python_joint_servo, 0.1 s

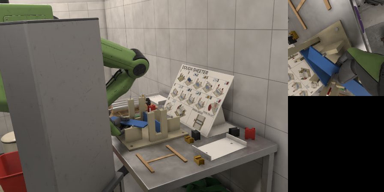R joints -58 53 116 -98 -42, 20 -546 81, -27 -96 3, -17 1 -99, 1, tips 16 39 124, 22 56 125, 4 54 125, -13 51 122. Torso joints 820. Base. Camera -508 459 533, 38 -88 -28, -92 -38 -6
arm.servo_j([-1.017, 0.932, 2.027, -1.705, -0.741])
arm.gripper.move(0.001)
arm.move_thumb(0.016, 0.039, 0.124)
arm.move_index(0.022, 0.056, 0.125)
arm.move_middle(0.004, 0.054, 0.125)
arm.move_ring(-0.013, 0.051, 0.122)
torso.move(0.820)
base.move(0.000, 0.000, 0.000)

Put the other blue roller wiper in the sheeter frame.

arm.servo_j([-1.016, 0.930, 2.028, -1.707, -0.742])
arm.gripper.move(0.000)
arm.move_thumb(0.017, 0.060, 0.115)
arm.move_index(0.020, 0.045, 0.121)
arm.move_middle(0.004, 0.049, 0.123)
arm.move_ring(-0.012, 0.048, 0.120)
torso.move(0.826)
